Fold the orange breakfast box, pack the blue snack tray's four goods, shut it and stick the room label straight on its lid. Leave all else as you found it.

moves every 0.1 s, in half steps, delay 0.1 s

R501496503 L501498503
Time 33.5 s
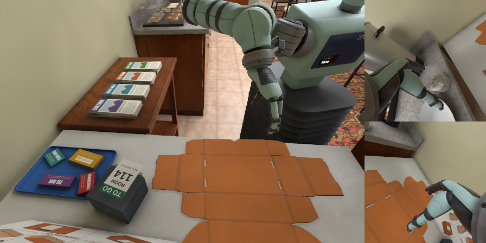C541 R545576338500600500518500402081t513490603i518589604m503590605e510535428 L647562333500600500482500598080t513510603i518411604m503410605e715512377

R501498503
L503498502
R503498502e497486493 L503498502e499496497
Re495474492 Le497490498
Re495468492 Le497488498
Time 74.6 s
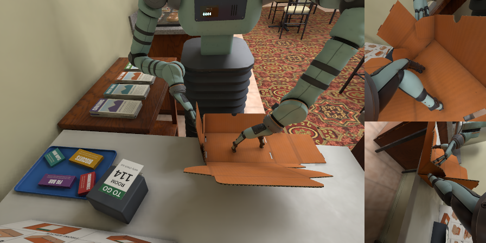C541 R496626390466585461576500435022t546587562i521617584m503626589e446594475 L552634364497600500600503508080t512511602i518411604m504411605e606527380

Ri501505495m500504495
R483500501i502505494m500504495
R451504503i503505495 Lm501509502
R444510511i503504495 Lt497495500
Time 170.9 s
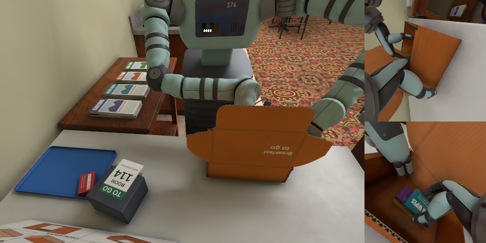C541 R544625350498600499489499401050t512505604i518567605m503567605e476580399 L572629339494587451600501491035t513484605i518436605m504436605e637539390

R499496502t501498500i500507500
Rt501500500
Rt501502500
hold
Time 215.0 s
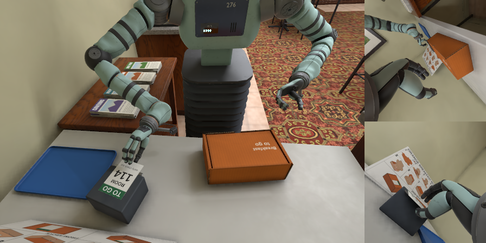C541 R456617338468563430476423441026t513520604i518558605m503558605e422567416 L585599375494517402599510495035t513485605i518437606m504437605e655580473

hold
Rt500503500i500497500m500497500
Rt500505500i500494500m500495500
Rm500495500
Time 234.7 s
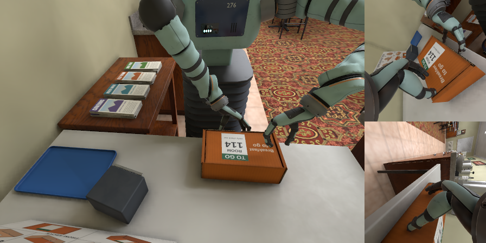C541 R539627371493581442600505496081t513489603i518589604m503590605e484526384 L564605342497598480600502497034t513484604i517437605m504437605e641542393

R498498503
hold
hold
R497498501 L497498501
L496496500
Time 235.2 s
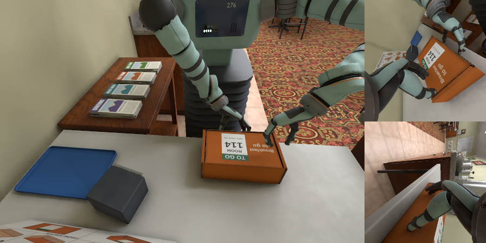C541 R539627371494581442600505496081t513489603i518589604m503590605e484526384 L564605343497598480600502497034t513484604i517437605m504437605e641542393

L497496501
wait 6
Rm501500501
hold
hold
hold
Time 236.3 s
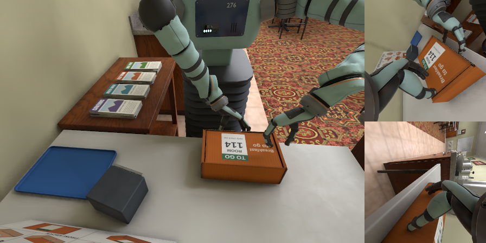C541 R539627371494581442600505496081t513489603i518589604m504590605e484526384 L563605342497598480600502497034t513484604i517437605m504437605e641542393

Rm499500499
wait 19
L453504500
L409510496
L393512496
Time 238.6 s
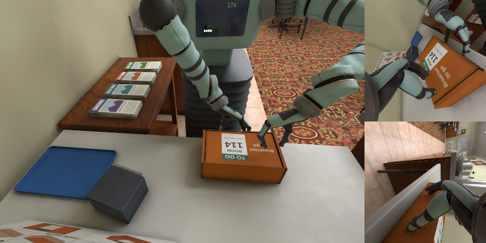C541 R539627371493581441600505496081t513489603i518589604m503590605e483526384 L554606342497598480600502497034t513484604i517437605m504437605e635543388

L394512497
L413520496
L437528499
L466528505
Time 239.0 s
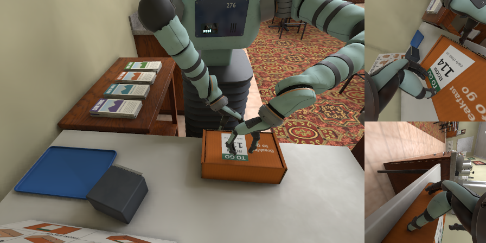C541 R539627371494581442600505496081t513489603i518589604m503590605e484526384 L535611340498598480600502497034t513484604i517437605m504437605e620548382

L490524513
L501514522
L506510529i501499500e510498503
L506510532
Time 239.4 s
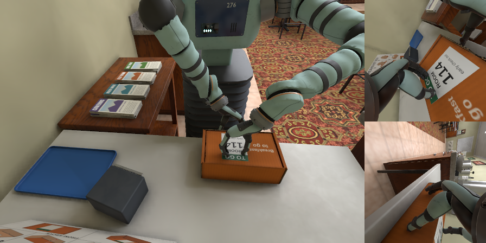C541 R539627371494581441600505496081t513489603i518589604m503590605e484526384 L534614344497598479600503498034t510484604i517437605m504437605e620549382

R497498501 L504508533t503501500
L504508533t504501501
L505508531i502499501
L505508534t501500500
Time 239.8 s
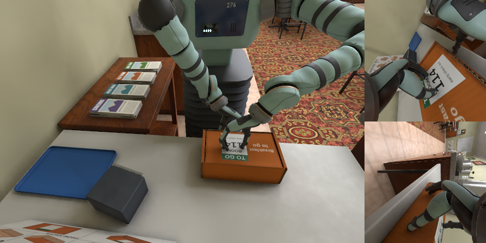C541 R539627371494581442600505496081t513489603i518589604m503590605e483526384 L535614350497598479600503498035t511485604i517437605m504437605e623548383

Rm500499501 L505508534t502500500
L505508534
L505508534
L505508534t503500500
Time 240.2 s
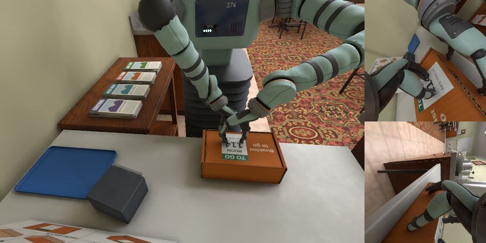C541 R539627371494581441600505496081t513489603i518589604m503590605e483526384 L536614356497598479600503498035t511484604i518436605m504437605e626547384

L505508534
L504508533
L505508531t503501500
L504508521t503501501
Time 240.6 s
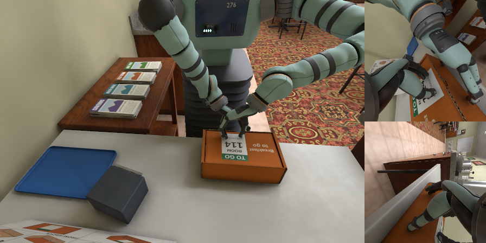C541 R539627371494581441600505496081t513489603i518589604m504590606e483526384 L537614362497598479600503498035t512484604i518436605m504437605e628548385

hold
Li502501500
Li501501500
Lt504501500
Rm500499499
Lt504501500
Lt504501500
hold
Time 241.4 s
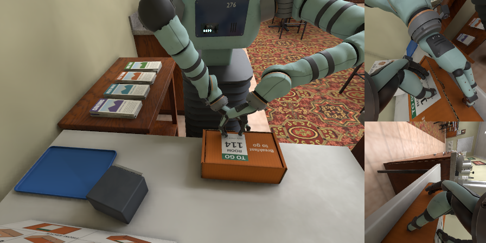C541 R539627371493581441600505495081t513489603i518589604m504590605e483526384 L537614363497598479600503497035t512484605i518437605m504437605e628548386

Rm500501500
Lt504501501
hold
hold
hold
Li500501500
hold
hold
Lt505502500i499501500
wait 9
Li501500500
hold
Lt504501500
hold
hold
hold
hold
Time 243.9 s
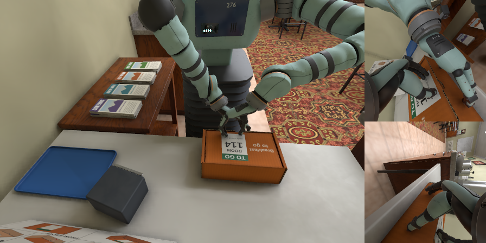C541 R539627371494581441600505495081t513490603i518589604m504590605e483526384 L537614363497598479600502497035t513484605i518437605m504437605e628548385

hold
hold
Rt500501500 Lt503500501
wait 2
R483486525 L515472502t503503501i500498500m500497500
R460474546t500499500 L534440502500498500500t503510500i499491500m500492500
R437460542 L557440502t499514500i499486500m500487500
R420448528e394474508 L580456499t497515499i500485500m500486500
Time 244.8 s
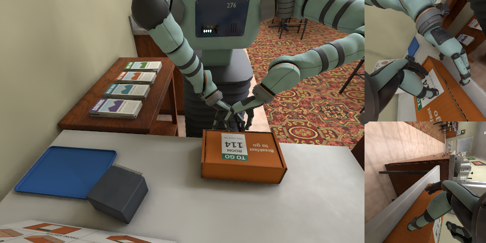C541 R531622378494581442600505496081t513489603i518589604m504590605e476523384 L544606363498598479600502498051t516492605i517429606m504429605e635541389

R412442521e364476520 L589464496t497510499m500490500
R409442515e366470536 L590468494i500496500
R407444514e366464552 L592468495
R407444514e375462567 L593468493
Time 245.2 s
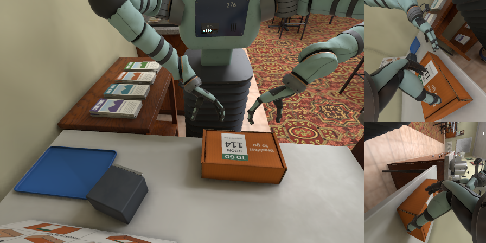C541 R511610382494581442600504496081t513489603i518589604m504590605e446516392 L564599362497598479600502498070t513502604i518419606m504420605e649532401

R413444513 L590470494
R420448512e445426567 L587470495
R445466509e497430536 L589470496
Re511466509 L590470494
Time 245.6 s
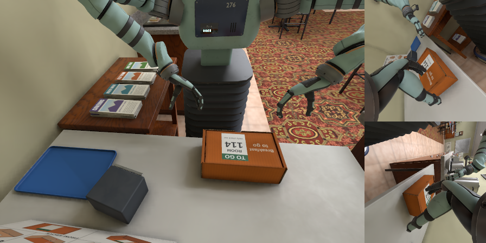C541 R495600384495581441600504496081t513489603i518589604m504590605e433503405 L584592361497598479600502498070t513502604i517419606m504420605e658527414

L561480495
R498498499 L524492498
hold
hold
